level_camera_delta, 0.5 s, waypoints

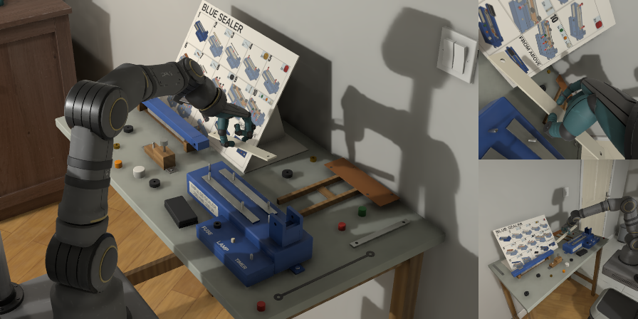R -2 894 1458, 15 97 -18, 85 -3 52, 11, tips 16 23 92, 16 54 92, 5 37 53. Base. Camera 1018, 0 54 84, 100 0 0

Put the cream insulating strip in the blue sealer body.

R499499498500500500489t501512494i501489494m500500500 B425437500
